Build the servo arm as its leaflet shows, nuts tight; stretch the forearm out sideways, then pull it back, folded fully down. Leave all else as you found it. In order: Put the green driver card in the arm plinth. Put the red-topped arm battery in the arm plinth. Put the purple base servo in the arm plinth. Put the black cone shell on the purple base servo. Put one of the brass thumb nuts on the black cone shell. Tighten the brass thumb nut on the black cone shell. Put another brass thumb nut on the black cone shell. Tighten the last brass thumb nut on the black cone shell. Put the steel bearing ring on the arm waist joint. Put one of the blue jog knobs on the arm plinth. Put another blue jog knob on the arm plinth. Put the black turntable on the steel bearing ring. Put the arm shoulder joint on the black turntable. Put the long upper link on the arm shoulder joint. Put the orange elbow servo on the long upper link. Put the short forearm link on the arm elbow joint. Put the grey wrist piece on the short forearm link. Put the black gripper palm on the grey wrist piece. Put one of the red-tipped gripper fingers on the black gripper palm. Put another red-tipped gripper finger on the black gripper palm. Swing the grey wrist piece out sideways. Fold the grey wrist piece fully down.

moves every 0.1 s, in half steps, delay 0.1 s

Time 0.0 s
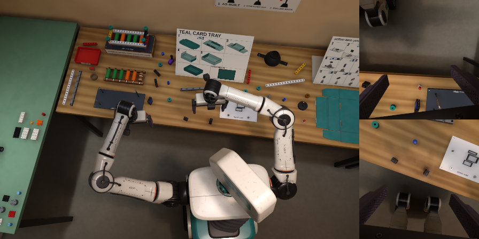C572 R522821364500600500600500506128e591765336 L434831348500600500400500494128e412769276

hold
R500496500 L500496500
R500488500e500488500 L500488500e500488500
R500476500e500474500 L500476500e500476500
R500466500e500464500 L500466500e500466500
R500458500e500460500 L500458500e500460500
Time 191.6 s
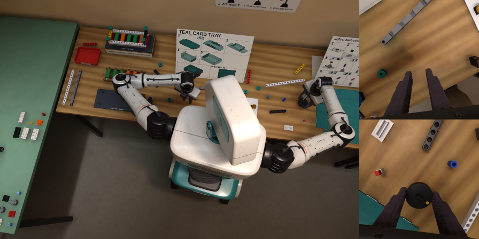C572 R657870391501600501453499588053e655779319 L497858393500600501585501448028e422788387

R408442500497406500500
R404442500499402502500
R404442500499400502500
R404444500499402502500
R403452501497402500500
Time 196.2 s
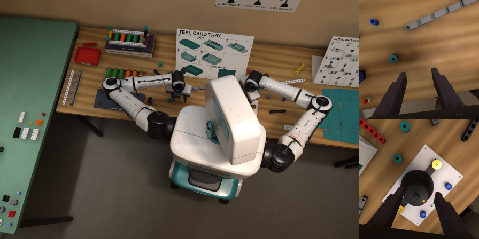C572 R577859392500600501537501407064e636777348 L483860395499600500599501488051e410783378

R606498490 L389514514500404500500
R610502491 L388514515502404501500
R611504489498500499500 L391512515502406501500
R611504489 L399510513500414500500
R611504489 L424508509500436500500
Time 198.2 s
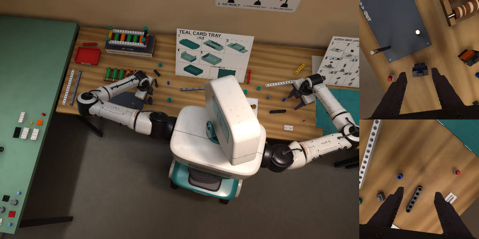C572 R642858386500600500537500407064e657770315 L440868401500600500540500592051e394764354

L502532501
L500520500
L499510502502500501472
hold
hold
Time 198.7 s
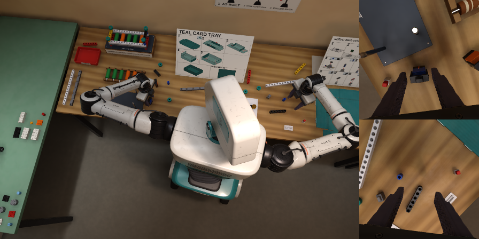C572 R642858386500600500537500407064e657770315 L441876401500600500541500591051e395768357

hold
hold
hold
hold
hold
L500486500
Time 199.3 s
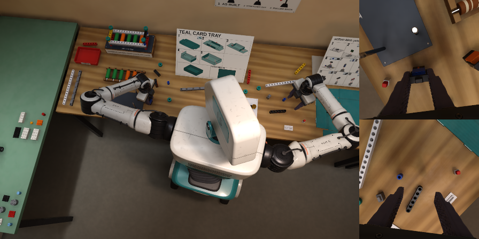C572 R642858386500600500537500407064e657770315 L441876401500600500541500591034e395768357

L501468498
L508446499
L518434498498498499500
L548442498498496499500
L580458496500496500500
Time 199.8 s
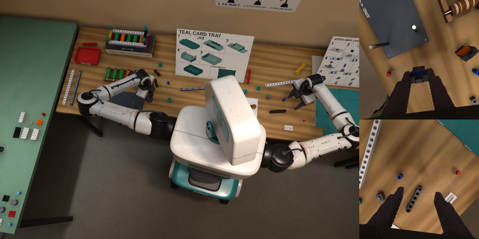C572 R642858386500600500537500407064e657770315 L446862401500600500539500592034e394764355

L604474496500494500500
L618484494498492499500e539560573
L622486495500492500500e555562584
L624486496500494500500e568562586
L623488493498494499500e582560584
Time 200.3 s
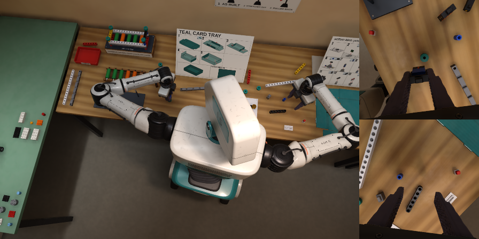C572 R642858386500600500537500407064e657770315 L478856399500600500533500594034e407780375

L622488495500492497500e596554579
L622486495501492498500e602544574
L623486493501494498500
L625486494501494498500
L622486495500492500500
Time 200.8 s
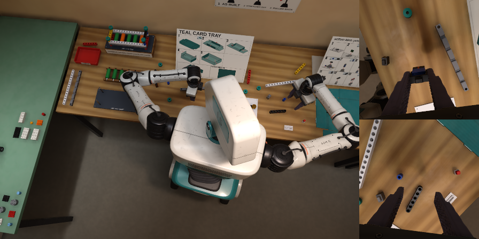C572 R642858386500600500537500407064e657770315 L509853397500600500528500596034e430791391

L622486495500492500500
L623486493501494498500
L623486493501494498500
L625484494500492497500
L625486494500492497500
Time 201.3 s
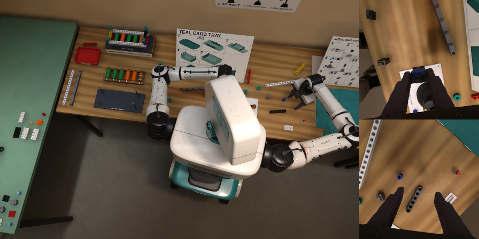C572 R642858386500600500537500407064e657770315 L543849395499600499520501598034e466795400

L620488495502494497500
L604498496502494497500
L583508498
L552516500501498498500
L524518500
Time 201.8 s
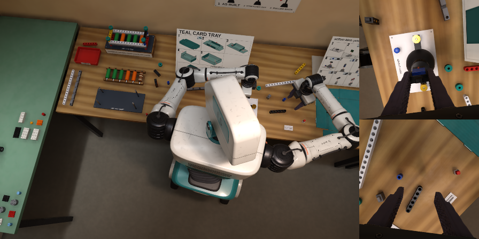C572 R642858386500600500537500407064e657770315 L571848393500600499515501599034e495792395

L507514500
hold
hold
hold
L500504500
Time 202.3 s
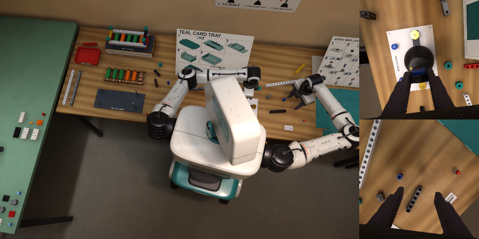C572 R642858386500600500537500407064e657770315 L573851393500600500515500599034e498792394

L500510500
L500512500
L500512500
L500512500
L500514500
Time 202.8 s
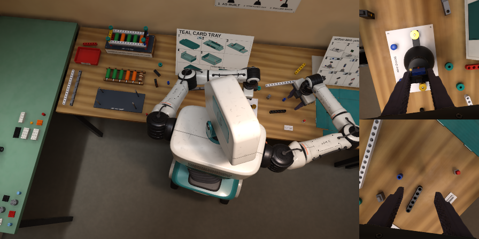C572 R642858386500600500537500407064e657770315 L573853393500600500515500599034e498793394

L497514500
L494512501
L494518501
L492522501
L492522501
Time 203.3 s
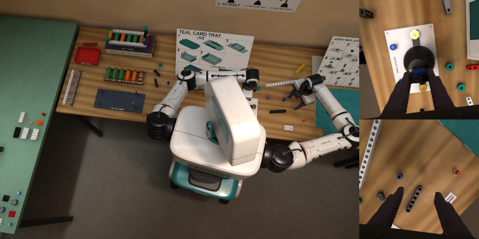C572 R642858386500600500537500407064e657770315 L573855393501600500515500599034e497794393

hold
hold
L494510501500500500500
L498500499500500500511
L500498500
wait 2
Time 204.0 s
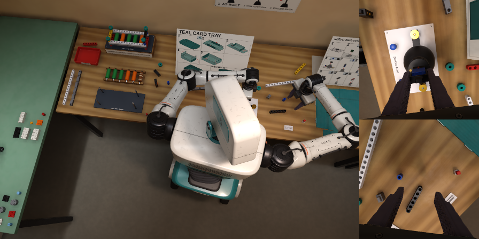C572 R642858386500600500537500407064e657771315 L573855393501600500515500599034e497795394

hold
L500498500
L500496500
L500486500
L500470500
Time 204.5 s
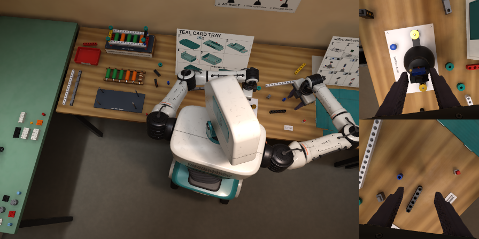C572 R642858386500600500537500407064e657770315 L573854393502600500515500599045e497794394

L500444500e503470512
L498424499500502500487e504460515
R500500500 L486436492500516500500e493464517
L470464481500534500500e472468522
L448506470502558501500e450490521
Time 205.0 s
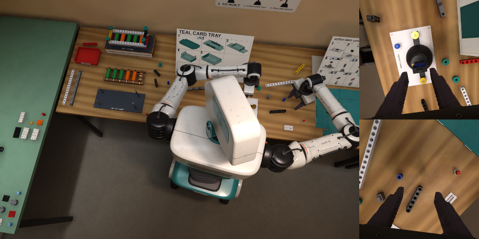C572 R642858386500600500537500407064e657770315 L571840392502600500520499598045e496787397

L429542458500580503500e437512516
L418562453500592503500
L416568452499596502500
L417570450499598502500
L416570449500596503500
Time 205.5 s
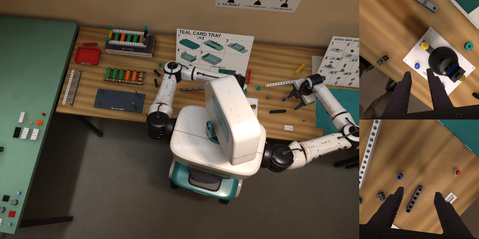C572 R642858386500600500537500407064e657771315 L550852380502600500587498549032e475790401

L419568451500592503500
L426562456499586502500e444518492
L445546467499566502500e457516491
L464528479499542502500
L483514490499520502500
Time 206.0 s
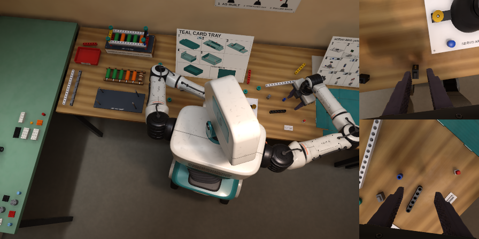C572 R642858386500600500537500407064e657770315 L531867369501600500598499479032e463794400

hold
L500500500
hold
L500502500
L502512501
L502524501
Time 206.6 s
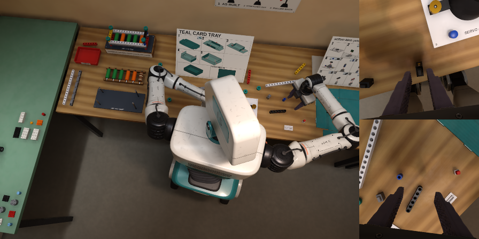C572 R642858386500600500537500407064e657770315 L529869368500600500596500471032e461794400

L502536501
L502544501
L500536500
L500520500503502500475
hold
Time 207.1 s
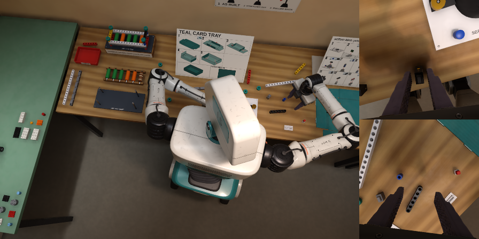C572 R642858386500600500537500407064e657770315 L529879368500600500596500471032e462799398

L500502500500500500500
hold
hold
hold
hold
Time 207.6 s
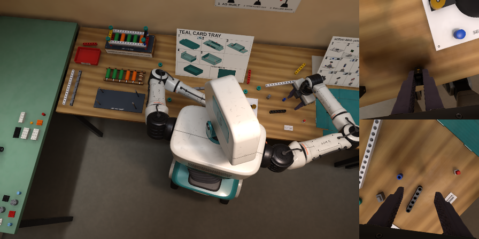C572 R642858386500600500537500407064e657770315 L530879368500600500595500470015e462799398

hold
L502486501500498500500
L503470502500492500500
L513450507500474500500
L521432512500452500500
L532424518500432500500
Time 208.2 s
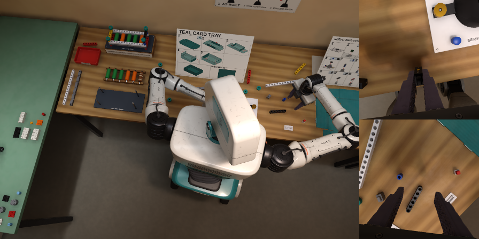C572 R642858386500600500537500407064e657770315 L532869370500600501600500490015e463796399

L538422523500418500500
L541422525499410502500
L542422523500408500500
L541422522500410500500e543456516
L540424524500410500500e538424525
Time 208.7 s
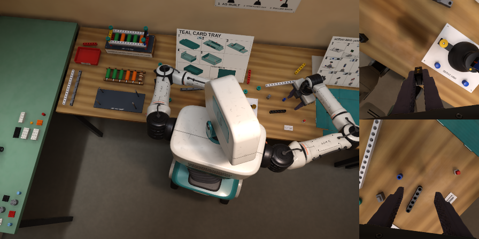C572 R642858386500600500537500407064e657770315 L542849375500600500579500561015e471794400

L541428525500408500500e538428520
L542438523500408500500e536438511
L541460525500410500500e532462503
L541480525500410497500e530488497
L541496525500408497500e529500494
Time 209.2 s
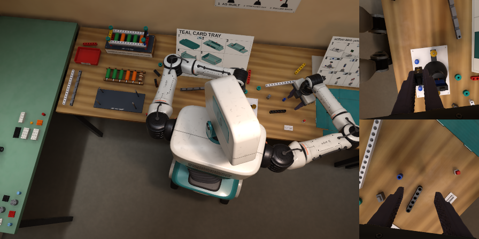C572 R642858386500600500537500407064e657770315 L554833382500600500503500600015e482777404

L541504525500408500500
L541508525500410500500
L541508525501410498500
L540508524501408498500
L538510523501412498500
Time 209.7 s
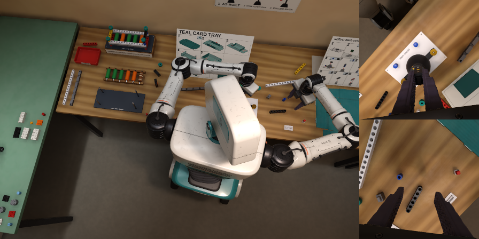C572 R642858386500600500537500407064e657770315 L565834389500600500425500566015e491779401

L535516520501424498500
L528522515501440498500
L517524510501464498500
L506522505500484500500e504504498
L502512501
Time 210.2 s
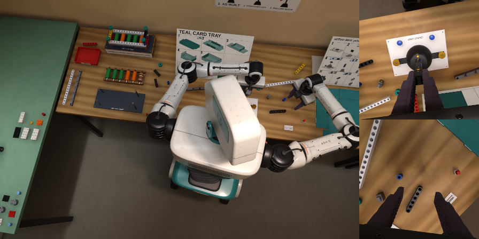C572 R642858386500600500537500407064e657770315 L573840393500600500401500516015e498782398

hold
L500500500
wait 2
L500500500500498500500
L500500497500496500500
L500506497
L500512500
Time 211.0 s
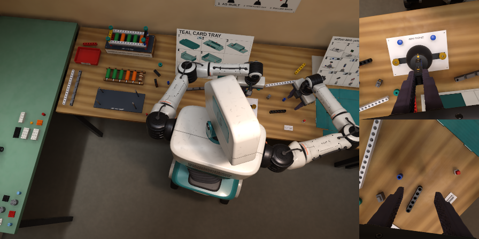C572 R642858386500600500537500407064e657771315 L573841393500600500401500513015e498782398

L502514501
L502512501
L501512498
L500512500
L500518500
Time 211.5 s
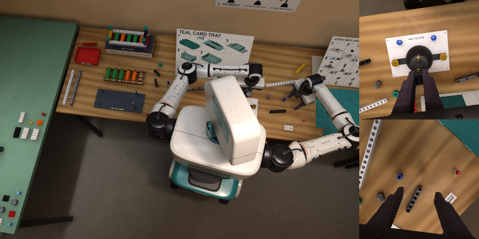C572 R642858386500600500537500407064e657771315 L573843393500600500401500513015e498784397

L500522500
L500522500
hold
hold
L500510500500500500500
L500502500501500498511
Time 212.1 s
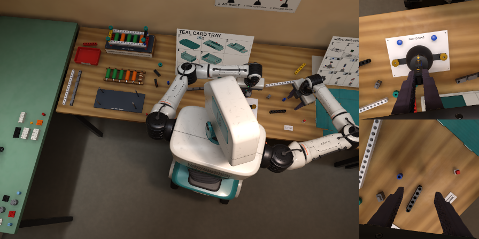C572 R641858385500600500537500407064e657771315 L573844393501600500401501513015e498784397

L500498500
hold
hold
L500498500500500500506
L500486500
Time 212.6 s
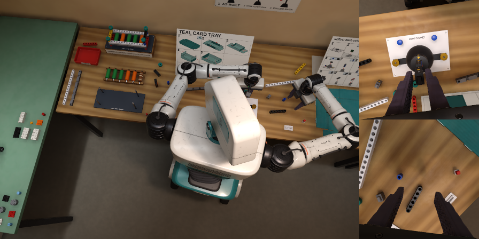C572 R642858386500600500537500407064e657771315 L573843393501600500401501513026e497784397

L500470500
L494452501
L484442505
L459458512500496500500
L432488520500494500500e434482526
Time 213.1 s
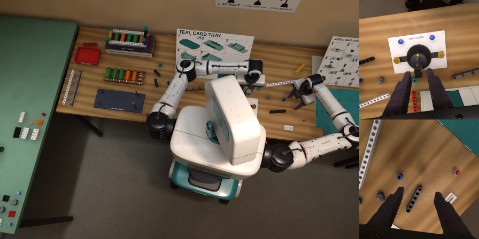C572 R642858386500600500537500407064e657771315 L571833393501600500401501513032e497780399

L408512528499494502500e408484528
L395526530499492502500e394502520
L389534531499492502500
L389536531499492502500
L391534532499492502500
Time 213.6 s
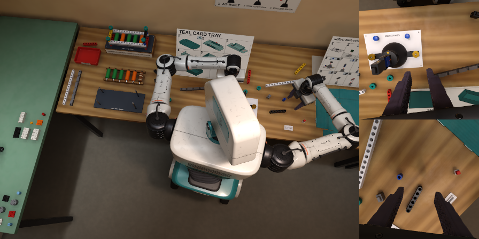C572 R642858386500600500537500407064e657771315 L546836401501600501400501507032e471779405

L391534532499492502500
L391532532499492502500
L389532531500492503500e399496469
L389534531502492501500
L391534532500492500500
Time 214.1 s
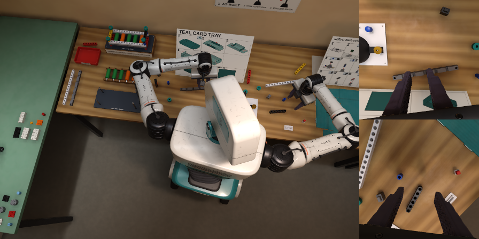C572 R642858386500600500537500407064e657770315 L515846410501600500400501499032e440782399

L391534532499492502500
L391532532499492502500
L391532532500492500500
L389532531502492501500
L389532531500490503500
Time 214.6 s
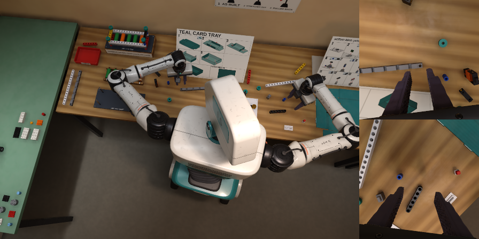C572 R642858386500600500537500407064e657770315 L485855419501600500400501491032e417780386

L391532532499490502500
L396532531500492500500
L403530529502494501500
L426522521502494501500
L453512513
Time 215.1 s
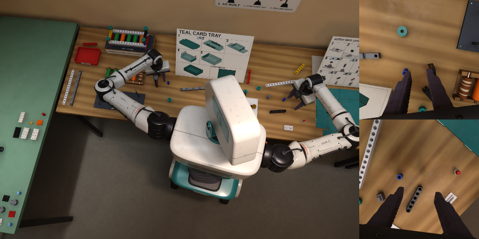C572 R642858386500600500537500407064e657770315 L455864428500600500401500483032e406777374

L478506506
hold
hold
hold
L500508500
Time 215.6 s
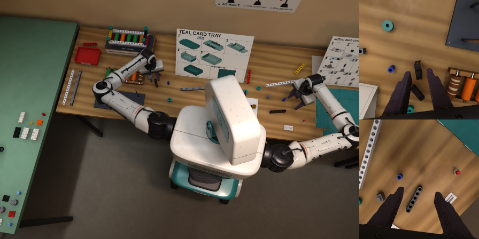C572 R642858386500600500537500407064e657770315 L449866430500600500402500482032e405776373

L502522501
L502538501
L502550501
L503550500
L502542501
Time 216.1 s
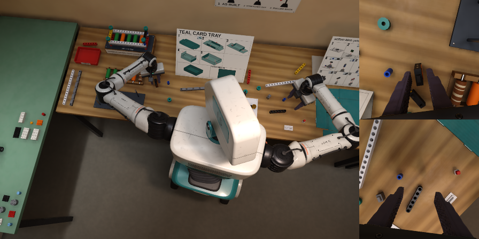C572 R642858386500600500537500407064e657770315 L449876430500600500402500482032e407781374

L500528500
L500514500500500500475
L500506500
hold
hold
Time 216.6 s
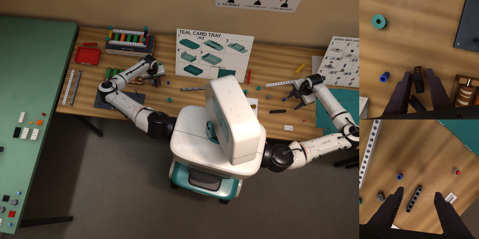C572 R642858386500600500537500407064e657770315 L449880430500600500402500482032e408782375

L500500500
hold
hold
hold
L500486500
L500468500500502500500
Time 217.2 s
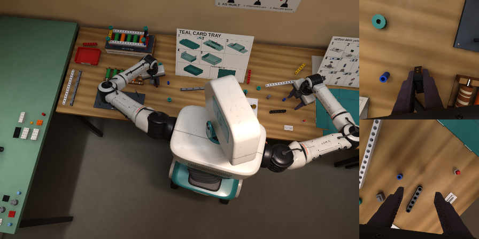C572 R642858386500600500537500407064e657770315 L449879430500600500402500482015e408782375

L507444497500506500500
L520430492499516502500
L547432487499538502500e501480508
L574444479500560500500e514488522
L599454473500576500500
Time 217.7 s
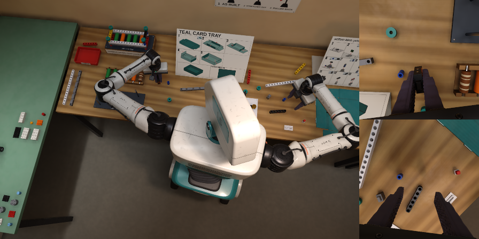C572 R642858386500600500537500407064e657770315 L457864428500600501400500504015e406777375

L611462466497588500500
L615464467497592500500
L615464467500592500500
L616464466500592500500
L616464466498592499500e575502557
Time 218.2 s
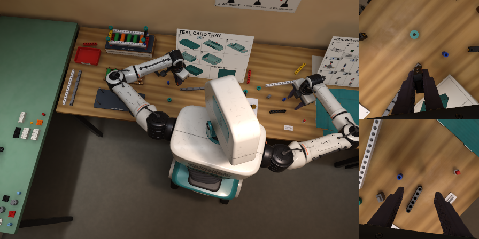C572 R642858386500600500537500407064e657771315 L488853418499600501437499578015e418780386

L615464467498592499500e583496555
L613464466500592500500e591494551
L613464466500592500500
L615464467500592500500
L615464467498592499500
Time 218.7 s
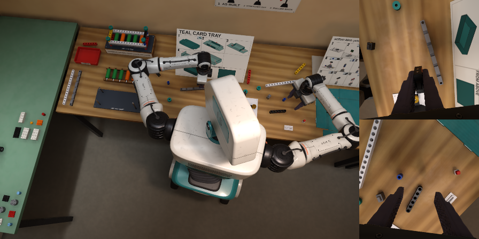C572 R642858386500600500537500407064e657770315 L523842408499600500531500595015e449779403

L615464467498592499500
L616464466500592500500
L616464466501594498500
L615462467500594497500
L612466468500590497500e609464485
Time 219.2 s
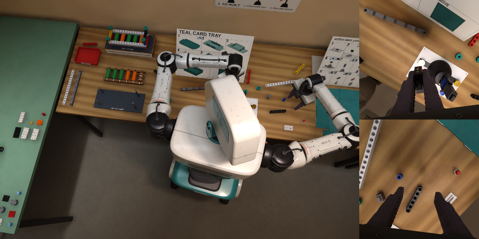C572 R642858386500600500537500407064e657770315 L555832398499600500594501535015e481773405

L597478471500578497500e594474479
L578494477501562498500e571490477
L548508488500540497500e541500485
L522516496500518497500
hold
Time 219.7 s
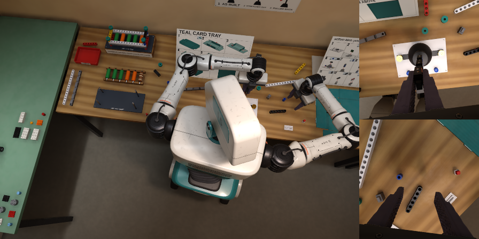C572 R642858386500600500537500407064e657770315 L573830392499600500599501486015e498769400

L500504500501500498500
hold
hold
L498500503
L498500506
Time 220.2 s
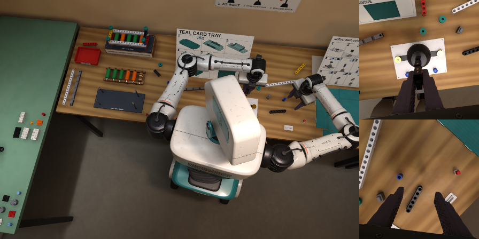C572 R642858386500600500537500407064e657770315 L573831392500600500599500485015e498770400

hold
L500502500
L500506500
L500512500
L500514500
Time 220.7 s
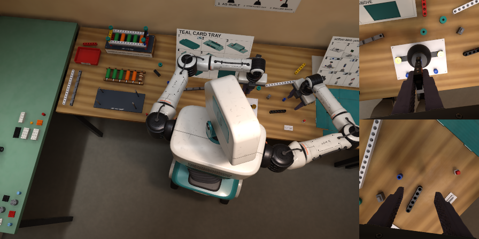C572 R642858386500600500537500407064e657770315 L573832393500600500599500485015e498770400

L500512500
L500512500
L500514500
L500518500
L498524499
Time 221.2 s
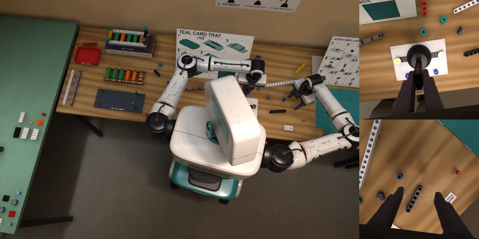C572 R641858386500600500537500407064e657770315 L573834393500600501599500485015e498771400

hold
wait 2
L499510502
L499500502500500500511
L499498502
L500498500502500501500
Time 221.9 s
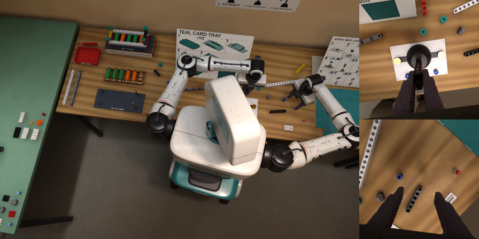C572 R642858386500600500537500407064e657771315 L573834393501600500599500485015e498772400

hold
L500498500
L499486502
L500470500
L500446500
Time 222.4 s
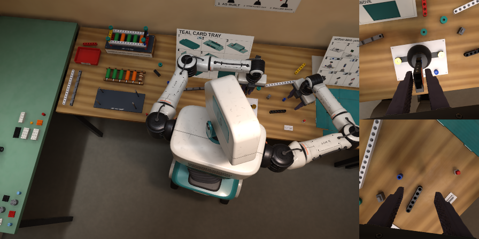C572 R642858386500600500537500407064e657770315 L573833393500600501599500485026e498771400

L498426499
L485432497497502500500
L467454491496504502500
L438492487492508504500e453496518
L415526481489510505500e428516522
